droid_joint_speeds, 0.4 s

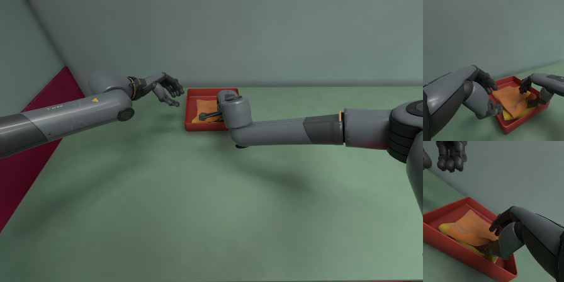R joints 75 46 -95 96 14 -55 105, 693 -39 60, 36 5 -93, 93 1 36, 30, tips 17 23 124, 26 70 124, 6 70 124, -15 70 121. L joints 57 69 -66 104 65 -18 61, 674 114 138, 10 -64 -76, -96 12 -23, 33, tips 17 -22 123, 26 -71 125, 6 -71 125, -15 -71 121. Torso joints 584. Base. Head 0 49. Camera 129 0 536, 66 0 -75, 0 -100 0

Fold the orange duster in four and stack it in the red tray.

[0.12, 0.18, 0.03, 0.13, 0.24, 0.17, -0.10, 0.68, 0.000, 0.000, 0.000, 0.000, 0.000, 0.000, 0.000, 0.000, 0.000, 0.000, 0.000, 0.000, 0.00, 0.00, 0.00, 0.00, 0.00, 0.00, 0.00, 0.66, 0.000, 0.000, 0.000, 0.000, 0.000, 0.000, 0.000, 0.000, 0.000, 0.000, 0.000, 0.000, -0.002, 0.000, 0.000, 0.000, 0.00, 0.00]
